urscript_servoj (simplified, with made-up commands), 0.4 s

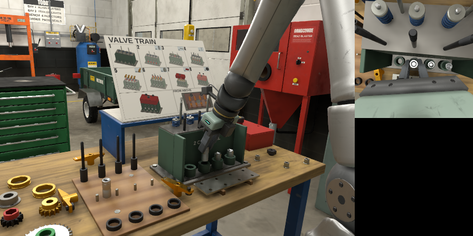R joints 24 17 4 126 37 18 -64, 502 -120 85, 42 7 -91, 17 -98 0, 20. Torso joints 459. Base. Camera -55 367 366, 80 -54 -26, -55 -83 4
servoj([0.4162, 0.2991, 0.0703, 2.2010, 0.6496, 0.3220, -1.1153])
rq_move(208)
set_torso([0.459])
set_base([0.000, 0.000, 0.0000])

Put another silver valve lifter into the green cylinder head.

servoj([0.4195, 0.3050, 0.0777, 2.2044, 0.6541, 0.3120, -1.1218])
rq_move(254)
